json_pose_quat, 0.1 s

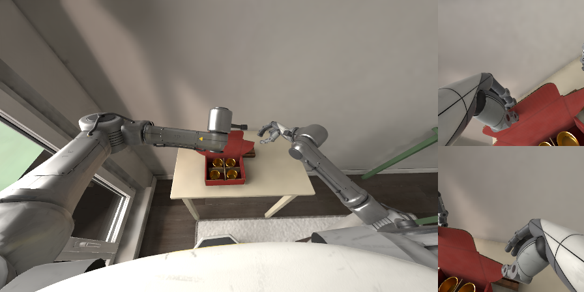R 577 -268 245, 13 56 -81, 99 -12 8, 26, tips 15 30 134, 25 71 136, 7 72 135, -11 43 71. L 602 -73 277, 8 -1 -100, -99 7 -8, 0, tips 17 -42 134, 26 -55 135, 9 -55 135, -11 -46 60. Base. Head -6 53. Camera 130 -10 799, 60 -6 -80, -10 -99 0
{"right": {"position": [0.577, -0.268, 0.245], "rotation": [0.172, -0.705, -0.641, -0.251], "gripper": 0.026, "thumb": [0.015, 0.030, 0.134], "index": [0.025, 0.071, 0.136], "middle": [0.007, 0.072, 0.135], "ring": [-0.011, 0.043, 0.071]}, "left": {"position": [0.602, -0.073, 0.277], "rotation": [0.027, -0.682, 0.730, -0.029], "gripper": 0.000, "thumb": [0.017, -0.042, 0.134], "index": [0.026, -0.055, 0.135], "middle": [0.009, -0.055, 0.135], "ring": [-0.011, -0.046, 0.060]}, "base": [0.000, 0.000, 0.000], "head": [-0.101, 0.919]}

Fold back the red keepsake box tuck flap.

{"right": {"thumb": [0.015, 0.029, 0.134], "middle": [0.007, 0.071, 0.135], "ring": [-0.011, 0.044, 0.071]}, "left": {"position": [0.600, -0.072, 0.274], "rotation": [0.053, -0.681, 0.729, -0.057], "thumb": [0.020, -0.070, 0.121], "index": [0.022, -0.043, 0.130], "middle": [0.005, -0.041, 0.127]}}
